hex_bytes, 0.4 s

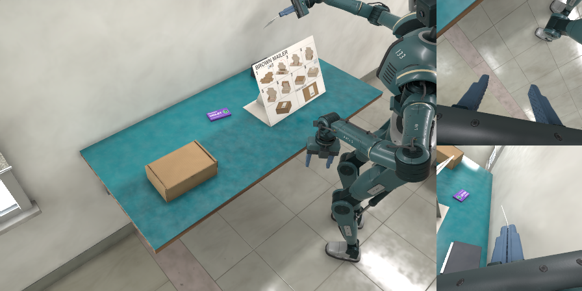R 313 780 1668, -90 30 -33, -43 -75 50, 0. L 378 999 881, 1 100 -1, 99 -1 -10, 66. Base. Camera 1128, 0 71 70, 100 0 0

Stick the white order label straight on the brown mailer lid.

8D191473F7E77FD7D3FFF80080080080080080066B800800800
